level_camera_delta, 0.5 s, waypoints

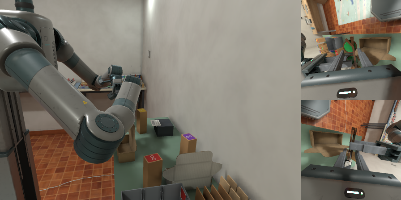R -118 364 907, -19 71 68, -19 -70 68, 36. L -153 371 908, 19 71 -68, -19 71 68, 55. Base. Camera 619, 1 31 95, 100 -3 0

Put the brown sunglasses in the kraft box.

R498504502500499500497 L500499499500500500498 B500500500
